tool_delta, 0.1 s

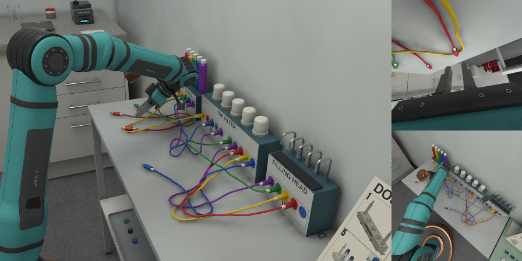R -190 634 1346, -71 70 3, -4 0 -100, 22. Camera 710, 1 46 89, 100 -2 0

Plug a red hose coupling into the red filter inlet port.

R523500532497497498500
